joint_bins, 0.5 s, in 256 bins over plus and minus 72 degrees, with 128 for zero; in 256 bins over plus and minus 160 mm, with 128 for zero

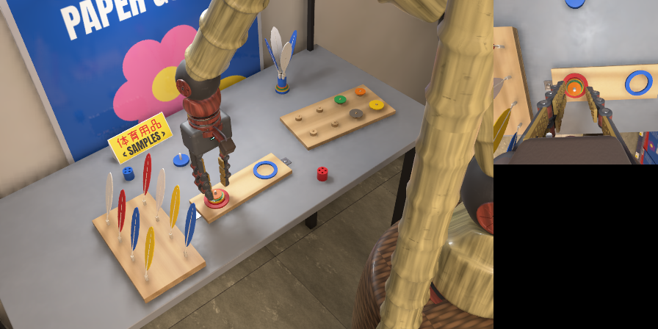R joints -32 21 36 90 0 32 15, 498 298 65, 0 0 -100, 29 -96 0, 37. Torso joints 285. Base. Camera -275 441 873, 69 -20 -70, -34 -94 -7

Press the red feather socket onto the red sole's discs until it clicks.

143 113 130 143 128 126 112 72 128 128 128 128
